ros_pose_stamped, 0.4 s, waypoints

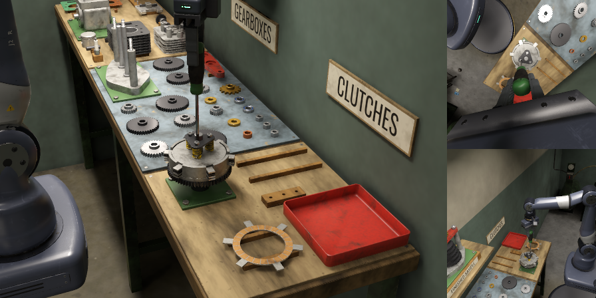R 432 82 314, -1 -1 -100, 57 82 -1, 31. Base. Camera 83 -880 715, 33 79 -51, 92 -39 0
pose: {position: {x: 0.4319, y: 0.0819, z: 0.3142}, orientation: {x: -0.298, y: -0.955, z: 0.006, w: 0.003}}
gripper: {position: 0.0310}
base: {forward: 0.0000, left: 0.0000, turn_left: 0.000}

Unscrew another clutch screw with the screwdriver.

pose: {position: {x: 0.4344, y: 0.0808, z: 0.3155}, orientation: {x: -0.686, y: -0.728, z: 0.007, w: 0.002}}
gripper: {position: 0.0213}
